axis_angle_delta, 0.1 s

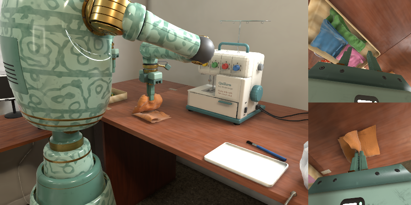R 376 -67 89, 1 -1 -100, -10 -100 0, 2. L 426 341 150, -1 0 -100, 54 -84 -1, 46. Base. Camera -355 -870 416, 65 69 -31, 73 -68 0

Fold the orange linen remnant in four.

right position: -0.1 -1.4 -1.1; rotation: -0.87 -0.07 0.49 0.1; gripper: 0.4
left position: 0.0 0.0 0.0
base: 0.0 0.0 0.0
